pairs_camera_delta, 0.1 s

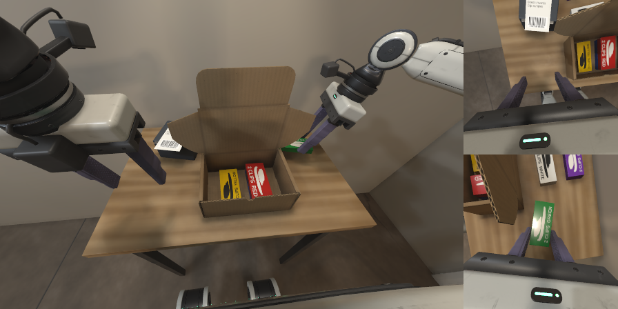R 217 -37 478, -33 61 72, 19 -71 68, 50. L -176 44 287, -2 52 85, 100 -7 6, 76. Base. Head -6 47. Camera 384, 0 -69 -73

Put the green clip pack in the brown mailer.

R: position x=+31 y=+14 z=-46 rotation rx=-1.0 ry=+11.1 rz=+8.8 grip=-5 | L: position x=+0 y=+0 z=+0 rotation rx=+0.1 ry=+0.0 rz=+0.0 | base forward=+0 left=+0 turn_left=+0.0
